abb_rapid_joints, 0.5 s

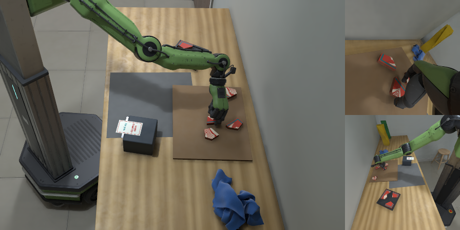R joints 27 45 41 -89 80, 350 -653 33, -26 11 -96, -40 -92 1, 30, tips 15 16 125, 15 78 125, 6 44 74, -10 40 66. Torso joints 777. Base. Camera -492 -1233 1231, 46 44 -77, 74 -67 6
MoveAbsJ [27.3,44.5,40.5,-88.9,79.7], vmax, fine, tool0;
g_MoveTo 30.2;
Set_thumb [15.3,15.5,124.7];
Set_index [15.1,77.7,125.4];
Set_middle [6.3,43.7,74.0];
Set_ring [-10.0,40.3,66.1];
Set_torso [776.9];
Set_base [0.0,0.0,0.0];

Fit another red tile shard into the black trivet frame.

MoveAbsJ [27.4,44.1,38.9,-86.7,80.3], vmax, fine, tool0;
g_MoveTo 30.3;
Set_thumb [15.2,15.4,124.6];
Set_index [15.3,78.0,125.4];
Set_middle [6.3,43.7,74.1];
Set_ring [-10.1,40.3,66.2];
